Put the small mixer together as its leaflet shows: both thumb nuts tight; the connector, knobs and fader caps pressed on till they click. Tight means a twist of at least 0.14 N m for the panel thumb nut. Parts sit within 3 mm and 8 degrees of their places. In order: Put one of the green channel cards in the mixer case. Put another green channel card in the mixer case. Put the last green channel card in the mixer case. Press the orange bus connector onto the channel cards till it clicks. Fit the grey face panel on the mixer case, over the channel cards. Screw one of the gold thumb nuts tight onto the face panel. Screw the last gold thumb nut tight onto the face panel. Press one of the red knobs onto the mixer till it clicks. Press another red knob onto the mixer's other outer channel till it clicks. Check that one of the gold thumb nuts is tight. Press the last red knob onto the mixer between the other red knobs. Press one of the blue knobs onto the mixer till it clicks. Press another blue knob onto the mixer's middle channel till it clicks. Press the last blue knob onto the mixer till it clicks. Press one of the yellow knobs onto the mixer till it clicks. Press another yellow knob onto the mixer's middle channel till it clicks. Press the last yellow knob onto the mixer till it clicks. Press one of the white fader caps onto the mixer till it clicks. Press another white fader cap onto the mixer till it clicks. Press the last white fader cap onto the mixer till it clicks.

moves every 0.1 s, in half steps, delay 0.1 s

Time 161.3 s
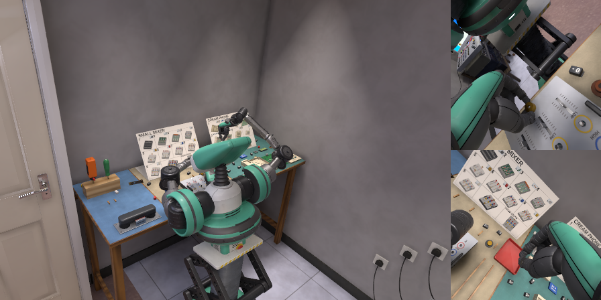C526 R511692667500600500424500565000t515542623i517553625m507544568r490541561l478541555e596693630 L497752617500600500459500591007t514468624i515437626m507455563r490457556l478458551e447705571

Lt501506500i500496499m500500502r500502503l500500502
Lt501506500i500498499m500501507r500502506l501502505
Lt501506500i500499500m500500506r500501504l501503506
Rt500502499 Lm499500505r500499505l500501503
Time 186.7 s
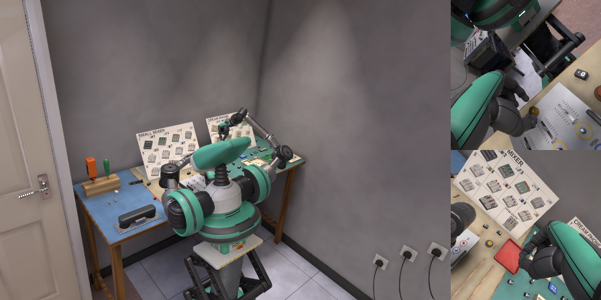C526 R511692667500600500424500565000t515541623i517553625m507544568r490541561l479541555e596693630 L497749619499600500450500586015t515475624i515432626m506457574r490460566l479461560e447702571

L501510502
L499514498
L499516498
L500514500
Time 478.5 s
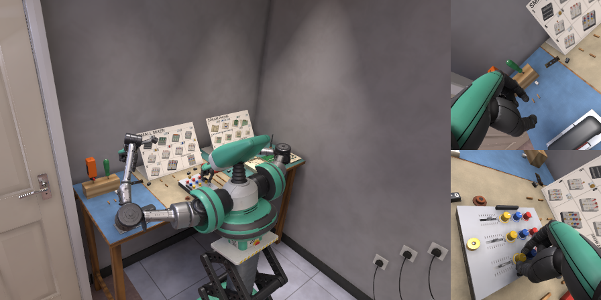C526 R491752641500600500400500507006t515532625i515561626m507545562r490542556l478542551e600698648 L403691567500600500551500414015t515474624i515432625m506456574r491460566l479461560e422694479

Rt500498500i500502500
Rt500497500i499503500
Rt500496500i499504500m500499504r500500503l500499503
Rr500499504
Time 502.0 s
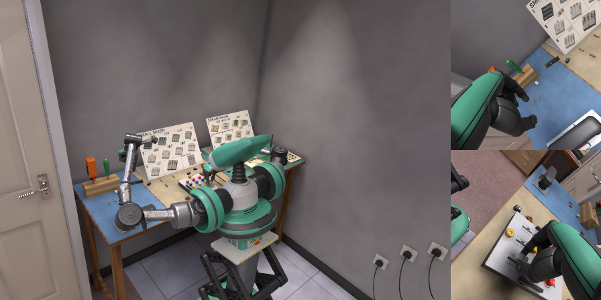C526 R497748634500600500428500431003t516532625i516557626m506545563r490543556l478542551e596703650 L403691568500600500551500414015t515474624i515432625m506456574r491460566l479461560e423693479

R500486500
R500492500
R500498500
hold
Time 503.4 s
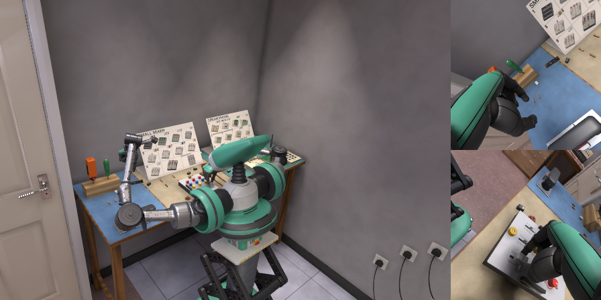C526 R497750634500600500430500428003t516532625i516557626m506545563r490543556l478542551e595703650 L403691567500600500551500414015t515474624i515432625m506456574r491460566l479461560e422694479

R497504499t500511497
R500506500
R502508499
R502510499
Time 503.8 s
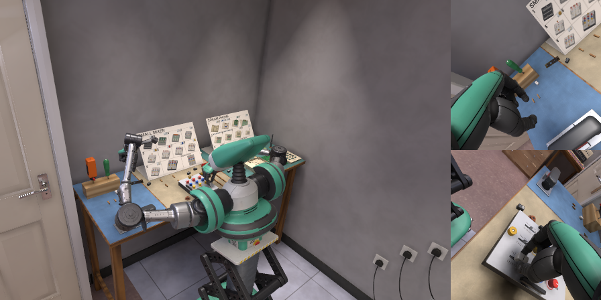C526 R496751634500600500430500428003t516533624i516557626m506545563r490543556l478542551e595703650 L403691567500600500551500414015t515474624i515432625m506456574r491460566l479461560e422694479

R500512500
R501512502
hold
hold
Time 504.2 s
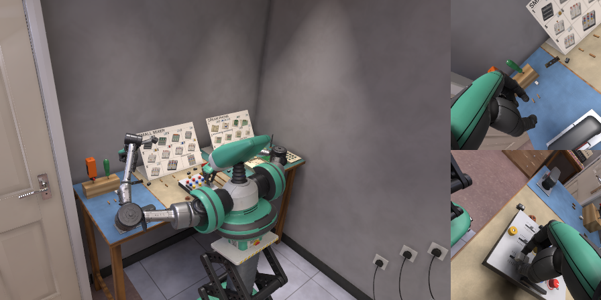C526 R496751634499600500430500428003t515533624i516557626m506545563r490543556l478542551e595703650 L403691567500600500551500414015t515474624i515432625m506456574r491460566l479461560e422694479

hold
R502508499
R502502499
R500494500
R500484500
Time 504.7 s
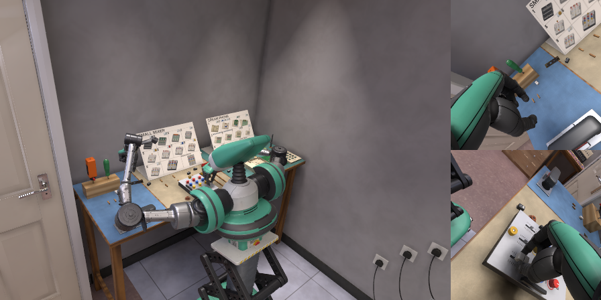C526 R497751634499600500430500428003t515533624i516557626m506545563r490543556l478542551e595703650 L403691567500600500551500414015t515474624i515432625m506456574r491460566l479461560e422694479

R500474500
R502470499
R502476499
R500486500
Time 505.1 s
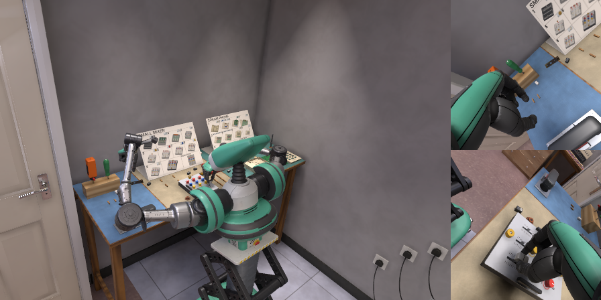C526 R497747634500600500430500428003t515533624i516557626m506545563r490543556l478542551e595702650 L403691567500600500551500414015t515474624i515432625m506456574r491460566l479461560e422694479

R500494500
hold
hold
R503510501500504500500
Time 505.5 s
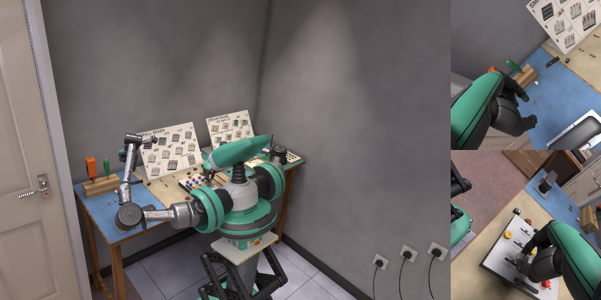C526 R497745634500600500430500428003t515533624i516557626m506545563r490543556l478542551e595702650 L403691568500600500551500414015t515474624i515432625m506456574r491460566l479461560e422694479

R504520500500508500500
R504526500
R502522499
R500514500
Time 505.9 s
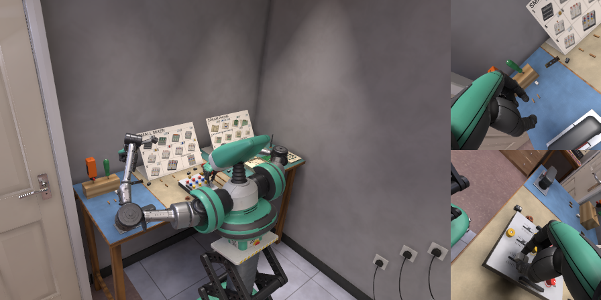C526 R497749634500600500428500431003t515533624i516557626m506545563r490543556l478542551e596703650 L403691567500600500551500414015t515474624i515432625m506456574r491460566l479461560e422694479

R497508499
R496504500
R496504500
R498504501
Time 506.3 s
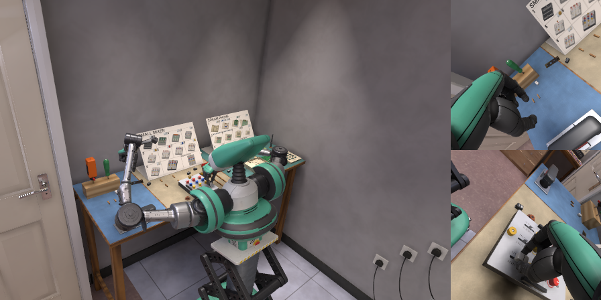C526 R497751634500600500428500431003t515533624i516557626m506545563r490543556l478542551e596704650 L403691567500600500551500414015t515474624i515432625m506456574r491460566l479461560e422694479

R500506500
R502508499
R502510499
R500512500
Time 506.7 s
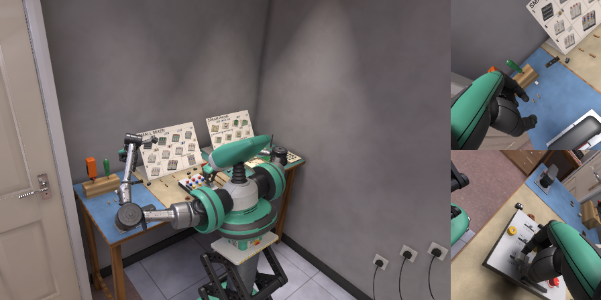C526 R497751634499600501428500431003t515533624i516557626m506545563r490543556l478542551e596704650 L403691567500600500551500414015t515474624i515432625m506456574r491460566l479461560e422694479

R500514500
hold
hold
hold
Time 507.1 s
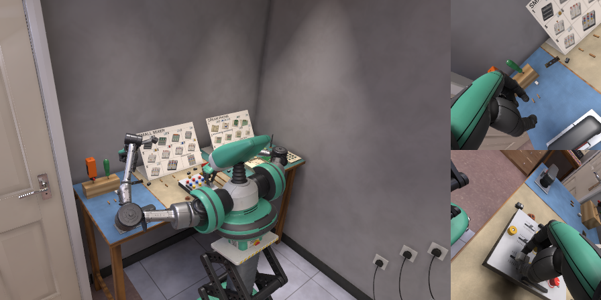C526 R496752634499600501428500431003t515533624i516557626m506545563r490543556l478542551e596704650 L403691567500600500551500414015t515474624i515432625m506456574r491460566l479461560e422694479

R502506499e502494499
R502502499
R502492499
R502482499
R500474500
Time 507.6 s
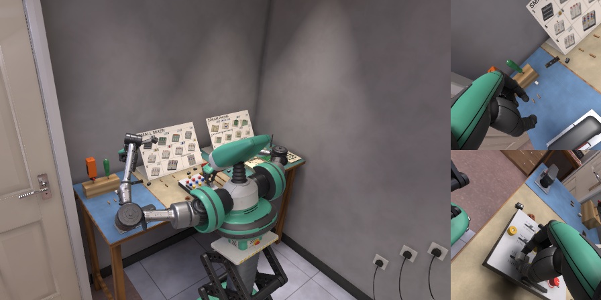C526 R497751634500600500428500431003t515533624i516557626m506545563r490543556l478542551e596703650 L403691567500600500551500414015t515474624i515432625m506456574r491460566l479461560e423693479

R500472500
R500478500
R500484500
hold
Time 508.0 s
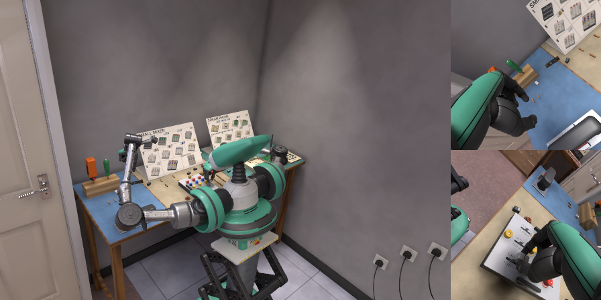C526 R497746634500600501428500431003t515533624i516557626m506545563r490543556l478542551e596702650 L403691567500600500551500414015t515474624i515432625m506456574r491460566l479461560e423693479

hold
hold
R503510498500502500500
R504520495
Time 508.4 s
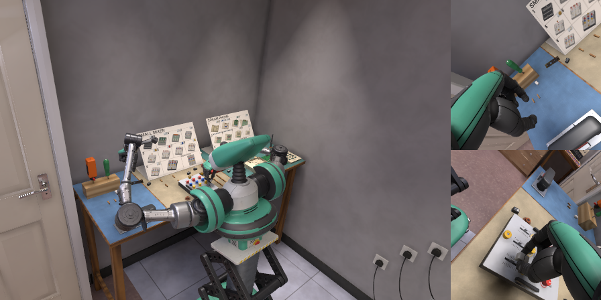C526 R497745634500600500428500431003t515533624i516557626m506545563r490543556l478542551e596702650 L403691567500600500551500414015t515474624i515432625m506456574r491460566l479461560e423693479

R505526497500502500500
R502522499
R500516500
R497508499
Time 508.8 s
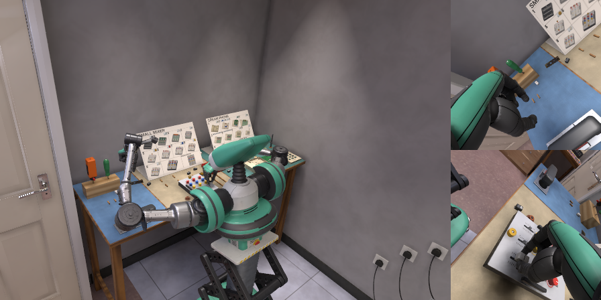C526 R497750634500600500427500432003t515533624i516557626m506545563r490543556l478542551e597703649 L403691567500600500551500414015t515474624i515432625m506456574r491460566l479461560e423693479

R498504501
R498504501
R498506501
hold
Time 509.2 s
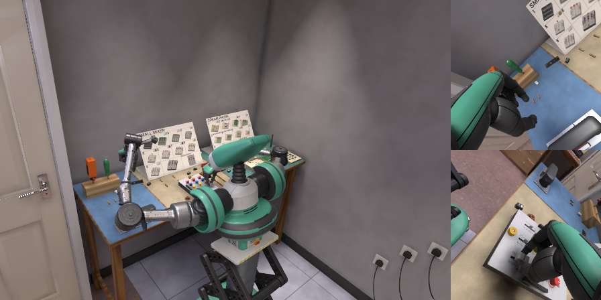C526 R497751634500600500427500432003t515533624i516557626m506545563r490543556l478542551e596704649 L403691567500600500551500414015t515474624i515432625m506456574r491460566l479461560e423693479

R500506500t502511497
R502506499
R502508499
R500506500
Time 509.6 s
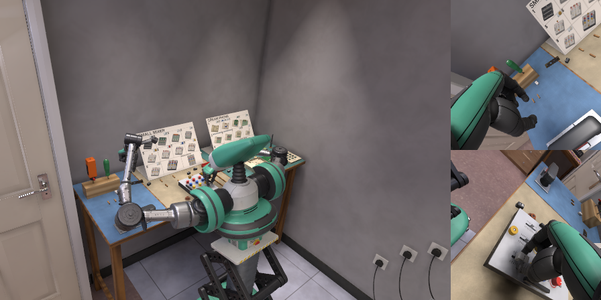C526 R497753634500600500427500432003t515533624i516558626m506545563r490543556l478542551e596704649 L403691567500600500551500414015t515474624i515432625m506456574r491460566l479461560e423693479

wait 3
Rt501505499i501496499
Rt500501500i500499500
Rt500499500i500501500
Rt500499500i500501500
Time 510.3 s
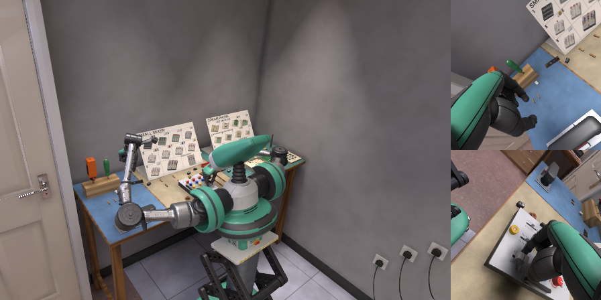C526 R497753634500600500427500432004t516532625i516559626m506545563r490543556l478542551e596704649 L403691567500600500551500414015t515474624i515432625m506456574r491460566l479461560e423693479

Rt500498500i500502500
Rt500497500i499503500
Rt500495499i499506499m500498503r500498504l501498502
Rt500498499m500498505r500499504l500499503
Rm500499507r500498507l500498506
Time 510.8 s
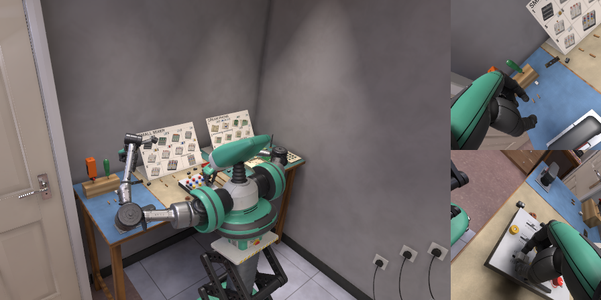C526 R497753634500600500427500432010t515528624i515563626m506543565r490542558l478541552e596704649 L403691567500600500551500414015t515474624i515432625m506456574r491460566l479461560e423693479

Rt500501500i500501500l500499504
Rr500500503
Ri500499500m500500502r500500502l501500502
R502494499m500500502r500500502
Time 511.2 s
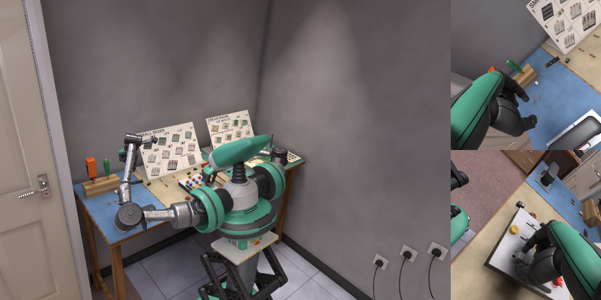C526 R497753634500600500427500432011t515528624i515566625m506543570r490541563l478539557e596704649 L403691567500600500551500414015t515474624i515432625m506456574r491460566l479461560e423693479

R502486499m500500502
R500478500m500500502r500500501l500500501
R500474500m500501502
R500480500499500498500
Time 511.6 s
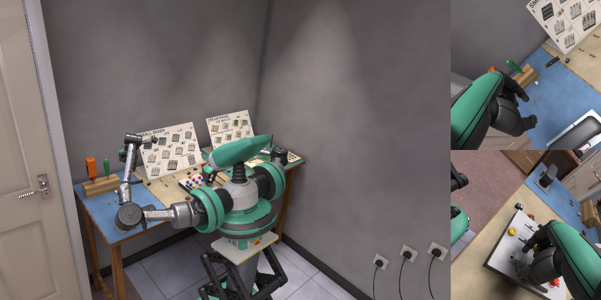C526 R497750634500600501427500432010t515529624i515565625m506543573r490541565l479539559e596704649 L403691567500600500551500414015t515474624i515432625m506456574r491460566l479461560e423693479

hold
R500496500
hold
hold
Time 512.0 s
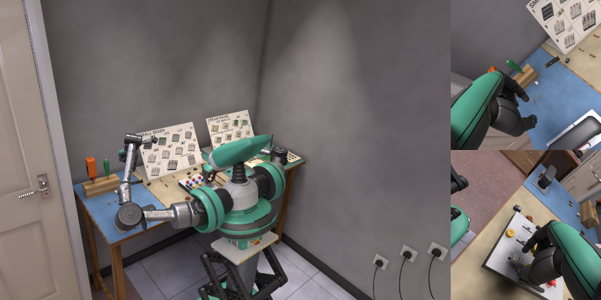C526 R497748634500600500427500432011t515529624i515565625m506543574r490541566l479539559e596703650 L403691568500600500551500414015t515474624i515432625m506456574r491460566l479461560e423693479

Rt500501500i500498500
Rt500504500i500495500
hold
Ri500495500
Rt500503500i501495500
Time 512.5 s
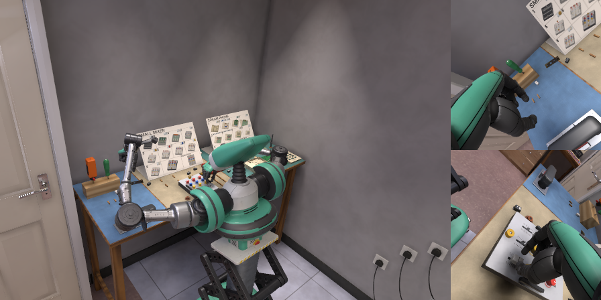C526 R497748634500600500427500432005t515532624i515561625m506544574r490541566l479539559e596703650 L403691567500600500551500414015t515474624i515432625m506456574r491460566l479461560e423693479

Ri501495500
Rt500503500i501495500
Rt499503500i500495500
Rt499503501i500495500
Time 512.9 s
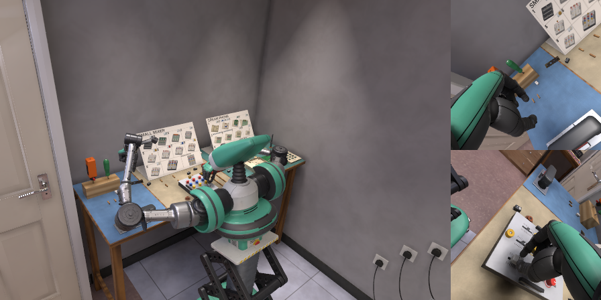C526 R497748634500600500427500432000t516535624i517555626m506544574r490541566l479539559e596703650 L403691567500600500551500414015t515474624i515432625m506456574r491460566l479461560e423693479

Rt499503500
Rt500505500
R500504500t500506500
R500506500
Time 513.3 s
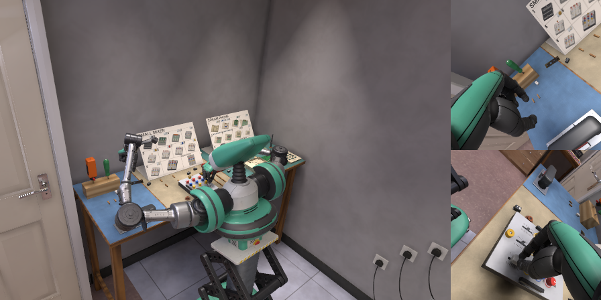C526 R497748634500600500427500432000t515538625i517550625m506544574r490541566l479539559e596703650 L403691567500600500551500414015t515474624i515432625m506456574r491460566l479461560e423693479

R500510500t501504498i501497499m500500499
R500510500m500500498r500500499l500500499e504496500
R502512499r500500498
R502512499t501507498i500496498
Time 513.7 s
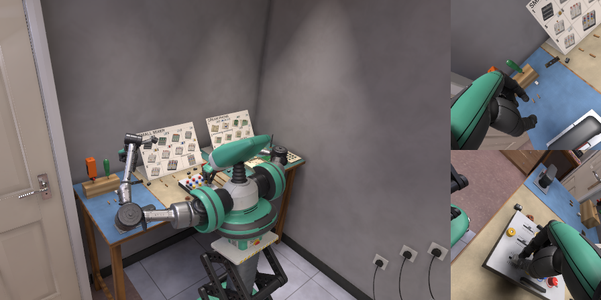C526 R497750634500600500427500432000t515538624i517550625m506544573r490541565l478539559e596703650 L403691567500600500551500414015t515474624i515432625m506456574r491460566l479461560e423693479

R503516501t501511497i501492497m500500498r500500497l501500498
R501518502m500500497r500500497l501501497
R501518502i502490496m500500497r500500497
Rt501509498i501491497m500500497r500501498l500500498
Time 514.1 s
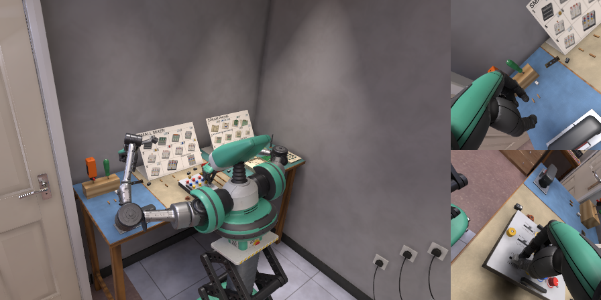C526 R497750634500600500427500432000t514539624i517549625m506544570r490541562l479540556e596703650 L403691567500600500551500414015t515474624i515432625m506456574r491460566l479461560e423693479

R503512501r500501498l500500498
R503504501
R501498502
R501494502498500501500t502509497
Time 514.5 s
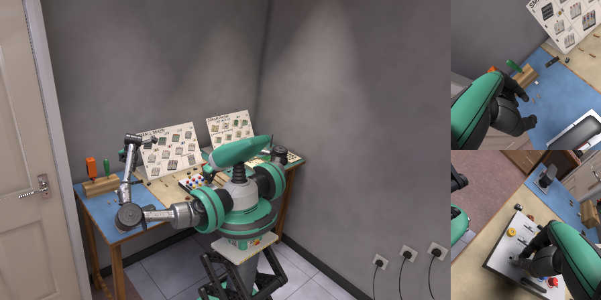C526 R497750634500600500427500432000t514539625i517549625m506544568r490541559l479540554e596703650 L403692567500600500551500414015t515474624i515432625m506456574r491460566l479461560e423693479

R501490502t501503499i500502500r500500501l500500501
R502490499m500500503r500499503l500500503
Rt501505499i500500501m500500504r500499504l500499504
Ri500499500m500500504r500499504
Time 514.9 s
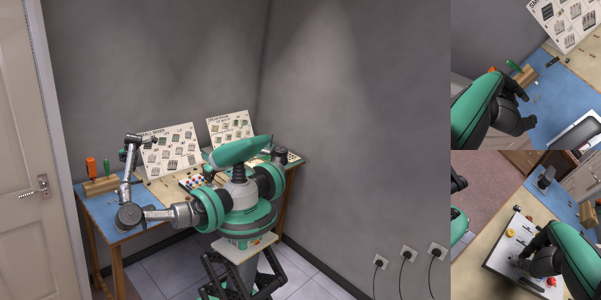C526 R497749634499600500427499432000t514538625i517549625m506544569r490541561l478540556e596703649 L403691567500600500551500414015t515474624i515432625m506456574r491460566l479461560e423693479

Rt502514496i502489496m500500501r500500501
Rt502513495i502487495m500500497r500500497l501501498
Rr500500497
Rt501506498i500495498m500500497r500500497l501501498
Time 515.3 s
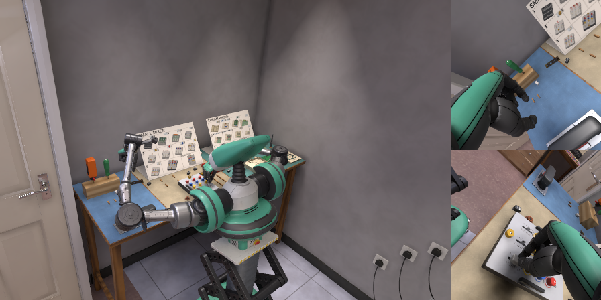C526 R497748634499600500427499432000t514541624i517550625m506544570r490540562l479540556e596703649 L403691568500600500551500414015t515474624i515432625m506456574r491460566l479461560e423693479

Rt501504499i501497499m500500497r500501498l500500498
Rt501502499i501498500m500500499
Rt501497499i500505500m500500502r500500502l500499501
Rt501490500i499512501m500500506
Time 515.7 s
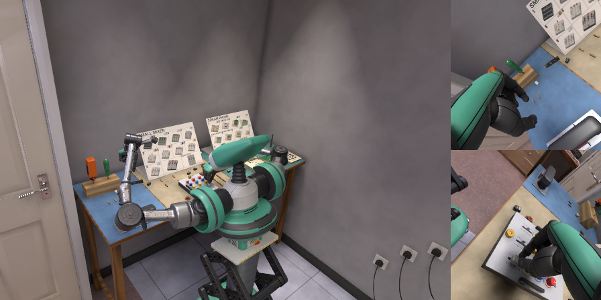C526 R497748634499600500427499432000t514540624i517551626m506544567r491541560l479540554e596703649 L403691567500600500551500414015t515474624i515432625m506456574r491460566l479461560e423693479

Rt501489500i498517501m500500506r500498504
Rm500500504l500500502
Ri499506498m500500502r500500502
Rt500499500r500500502l500500502
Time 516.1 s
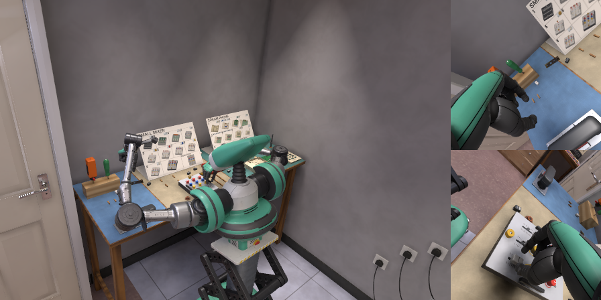C526 R497749634499600500427499432011t515529624i516566627m506543574r491539564l479539557e596703649 L403691567500600500551500414015t515474624i515432625m506456574r491460566l479461560e423693479

Rl500500502
R500504500r499501501
R500512500
R500520500502500499500
R500524500
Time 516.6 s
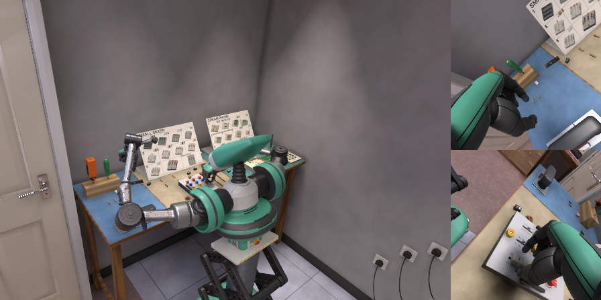C526 R497749634499600500427499432011t515528624i515566626m506544574r490540566l478539559e596703649 L403691567500600500551500414015t515474624i515432625m506456574r491460566l479461560e423693479

R501518497
hold
R500502500
hold
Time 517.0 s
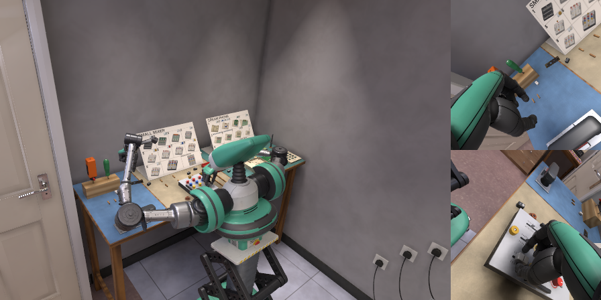C526 R497753634500600500427500432011t515528624i515566626m506544574r490540566l478539559e596704649 L403691567500600500551500414015t515474624i515432625m506456574r491460566l479461560e423693479

hold
Rt500502500i500498500
Rt500505500i500495500
hold
Rt500504500i500495500
Rt500504500i501495500
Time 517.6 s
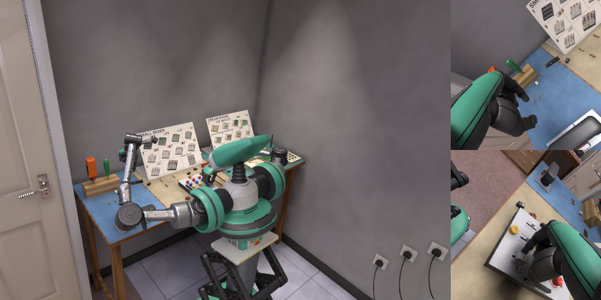C526 R497753634500600500427500432005t515532624i515561626m506543574r490540566l478539559e596704650 L403691567500600500551500414015t515474624i515432625m506456574r491460566l479461560e423693479

Rt500499500i501495500
Rt500502499i500498499
Rt501507498i501493497m500500498r500500499l501500499
Ri501495498m500500497r500500497l501500497
R502496499m500500497
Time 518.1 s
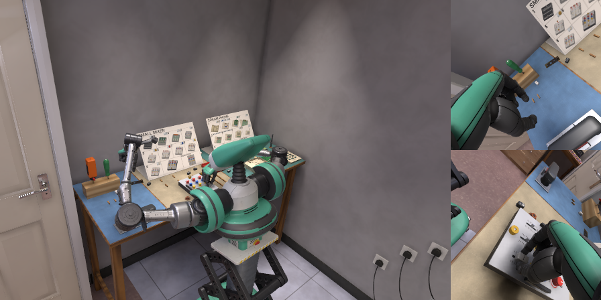C526 R497753634500600500427500432003t515532624i516558625m506544574r490540565l478539559e596704650 L403691567500600500551500414015t515474624i515432625m506456574r491460566l479461560e423693479

R502494499m500500497r500500497l500500498
R500490500i500494498m500500497r500500497l500500498
R500488500m500500497l500501498
R501490497
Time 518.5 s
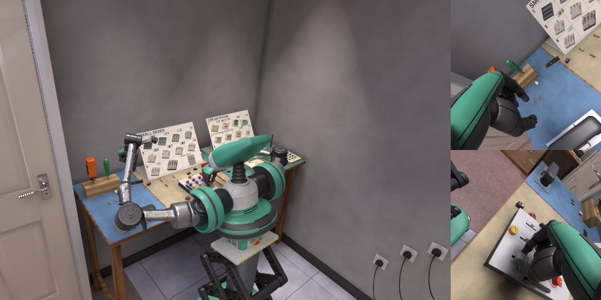C526 R497752634500600500427500432003t515533624i516558626m506544570r490540562l479540556e596704650 L403691568500600500551500414015t515474624i515432625m506456574r491460566l479461560e423693479

R501492497m500500498r500501499l500501499
hold
hold
hold
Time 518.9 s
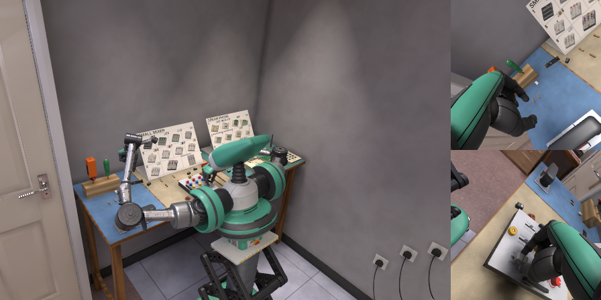C526 R497752634500600500427500432003t515533624i516558625m507544567r490541560l478541554e596704650 L403691568500600500551500414015t515474624i515432625m506456574r491460566l479461560e423693479

Rt500503499i500497499 L498504504500492500500t500499500
Rt500501500i500501500 L492512510500480500500t501494499i501504499m500500498r499499498l500500498
R500496500t500499500 L484528523500460500500t500499500i500501500m501500500r499499500l500500499
R500494500t500499500i500502500 L474540533500440500500t500498500i500501500
R500488500t500498500i499502500 L467554545500420500500t500497499i500503499m500500498r500500498l500500499
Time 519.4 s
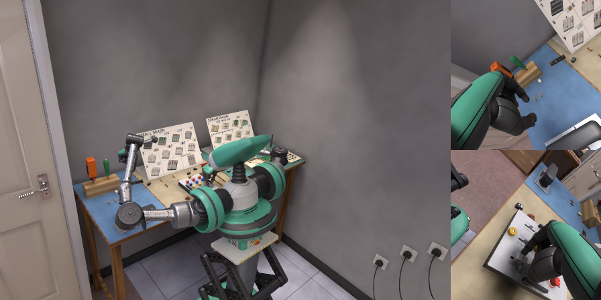C526 R497751634500600500427500432005t515532625i516559626m507544567r490541560l478541554e596704650 L401694570500600500562500422010t515471624i516434625m506457573r490460565l479461559e422693480

R501474502t500497500i499504500m500500501r500500501l500500501 L460560552500408500500t499500500i500499500m499500501r501500500l500500501
R507450507499508498500i499505500m500500502r500500502l500499502 L458566556498400501500t500497500i500503500m499500500r500500499l500500499e478486591
R515426519497518499500m500501503r500499504l501499504 L456566557498398501500t500497500m500500497r500500497l500499498e484486608
R531408540498540501500i500502500m500501503r500499504l501498503 L457566559499398503500m500500497l501500497e491488615
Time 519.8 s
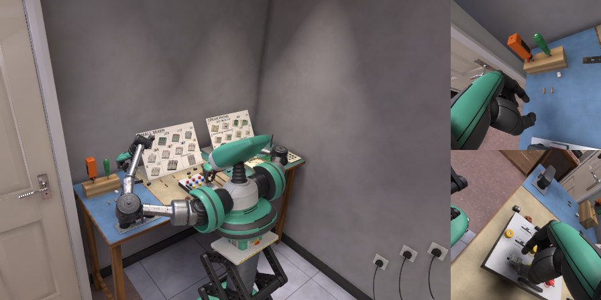C526 R497746634500600500426500433009t515529625i515563625m507544568r490541561l478541555e596702649 L393706579501600500596499471009t515470624i516434625m506457573r490460565l479461559e418692494

R545402559500560500500m500500502r500500502l501499503 L459570558499398503500t500505501i499498501m500500502r500500502l500500502e502478625
R556402571500574500500m500500502r500500502l500500502 L459572558498398501500m500500502r500500502l500501503e517460629
R560404578498578501500m499500502 L461574554498402501500m500500502r500500502l500500502e531456632
R561406580498580501500 L467578541499424503500m500500502r500500501e531486606
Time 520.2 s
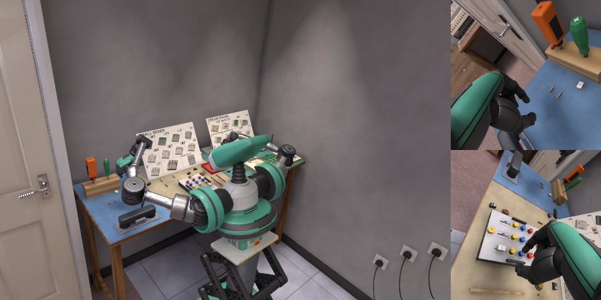C526 R505727645500600500406500465011t515529625i515565626m507544571r490540565l479539559e607698645 L385720591502600500591499540010t515471625i515434626m506457573r490460565l478461559e418687518

R561404580497580499500m500500502 L477580527500450504500e520514575
R559404576499580498500 L488568510501476502500r500500501l500500501
R557408573499580498500m500499501 L497544502
R551418567500570500500m500499501 L500518500
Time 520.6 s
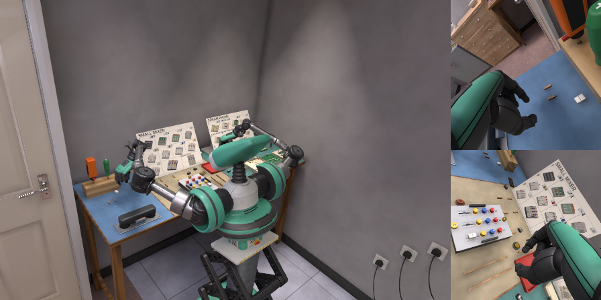C526 R517708661500600499402500520011t515529625i515565626m506544573r490540566l478539559e615696640 L380735597500600500569500573012t515473625i515434626m506457574r490460566l478461559e423688535

R543432555500558500500 L502506499500500500500
R529454541501540497500
R516472525501526497500
R508488512501512497500
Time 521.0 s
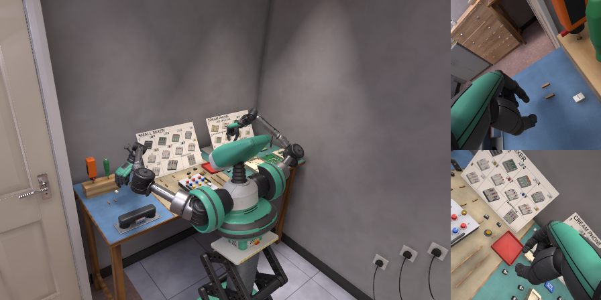C526 R526694673499600499419500559011t515529625i515565626m506543574r490540566l478539559e614693640 L380738597500600500568500573012t515473625i515434626m506457574r490460566l478461560e423689534

hold
R500498500
hold
hold
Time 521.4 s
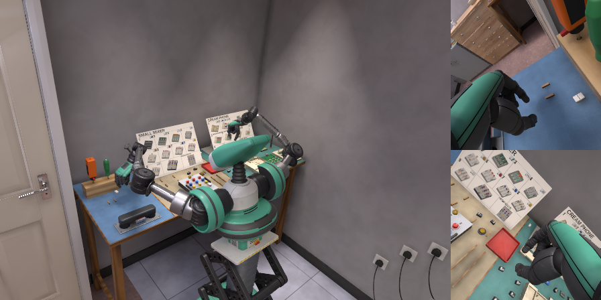C526 R527692674500600500422500563011t515529625i515565626m506543574r490540566l478539559e613693640 L380738597500600500568500573012t515473625i515434626m506457574r490460566l478461560e423689534

B502501500
B509503499
B518505498
R494502502500500500500 L495504503500500500500 B524506498
